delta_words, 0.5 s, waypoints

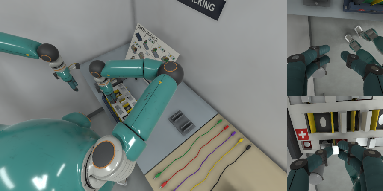R -200 633 389, 0 100 0, 58 0 -82, 7, tips 0 -12 145, 12 13 146, -12 12 146. L -396 583 433, -1 100 0, 60 0 -80, 20, tips 0 19 146, 12 -18 147, -12 -18 146. Base. Camera 770, -2 84 54, 100 2 0

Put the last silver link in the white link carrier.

R right 3 down 3 away 5 tipaway 0 close 7t500507497i500494498m500493498 L right 0 close 1t500500500i500500499m500500500 B500500500
